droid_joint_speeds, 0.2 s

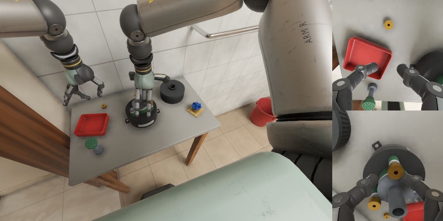R joints 122 18 -119 100 -67 27 16, 526 -80 131, -1 0 -100, -90 43 1, 33, tips 0 -24 145, 23 102 129, 0 26 147, -23 102 129. L joints 124 16 -130 83 -65 36 -114, 606 144 149, -1 0 -100, 5 -100 0, 29, tips 0 24 145, 23 -102 129, 0 -23 146, -23 -103 129. Torso joints 638. Base. Camera 127 -23 557, 57 -20 -80, -33 -94 0

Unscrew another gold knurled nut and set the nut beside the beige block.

[0.08, 0.00, 0.02, 0.23, 0.07, -0.01, 0.23, 0.78, 0.000, 0.000, 0.000, 0.000, 0.000, 0.000, 0.000, 0.000, 0.000, 0.000, 0.000, 0.000, 0.00, 0.00, -0.01, -0.02, 0.00, 0.01, -0.01, 0.77, 0.000, 0.000, 0.000, 0.000, 0.000, 0.000, 0.000, 0.000, 0.000, 0.000, 0.000, 0.000, -0.002, 0.000, 0.000, 0.00]
